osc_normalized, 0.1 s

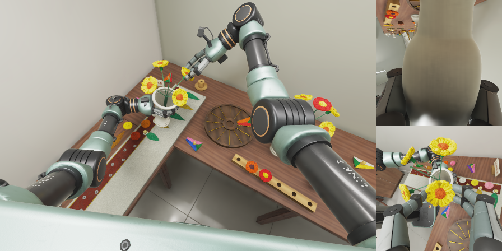R 623 64 394, -21 70 -68, 96 1 -28, 46, tips 0 -31 144, 12 32 146, -12 32 147. L 607 124 241, 24 -97 -6, 96 23 14, 42, tips 0 34 143, 12 -22 143, -12 -28 144. Base. Camera 126 9 823, 54 6 -84, 12 -99 0

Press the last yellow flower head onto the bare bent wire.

[0.008, -0.001, -0.010, 0.008, 0.016, 0.000, 0.51, 0.000, 0.000, 0.000, 0.000, 0.000, 0.000, 0.000, 0.000, 0.000, 0.000, 0.000, 0.000, 0.000, 0.000, 0.000, 0.57, 0.000, 0.000, 0.000, 0.000, 0.000, 0.000, 0.000, 0.000, 0.000, 0.000, 0.000, 0.000]
